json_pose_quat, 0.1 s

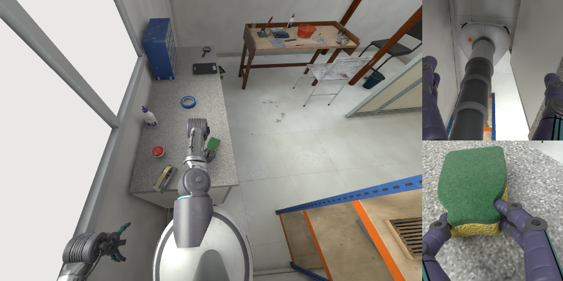R -60 -445 22, -45 -78 -44, -87 50 0, 33, tips 0 -37 95, 8 7 99, -8 8 99. L 272 -48 175, 0 0 -100, 0 -100 0, 83, tips 0 50 96, 8 -49 97, -8 -49 97. Camera -25 -68 765, -4 -52 -85, -100 8 0
{"right": {"position": [-0.060, -0.445, 0.022], "rotation": [0.460, 0.425, -0.734, 0.263], "gripper": 0.033, "thumb": [0.000, -0.037, 0.095], "index": [0.008, 0.007, 0.099], "middle": [-0.008, 0.008, 0.099]}, "left": {"position": [0.272, -0.048, 0.175], "rotation": [0.000, -1.000, 0.000, 0.000], "gripper": 0.083, "thumb": [0.000, 0.050, 0.096], "index": [0.008, -0.049, 0.097], "middle": [-0.008, -0.049, 0.097]}}

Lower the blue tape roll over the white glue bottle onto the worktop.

{"right": {"position": [-0.060, -0.445, 0.029], "gripper": 0.017, "thumb": [0.000, -0.031, 0.096], "index": [0.008, -0.003, 0.097], "middle": [-0.008, -0.001, 0.097]}, "left": {"position": [0.272, -0.049, 0.175]}}
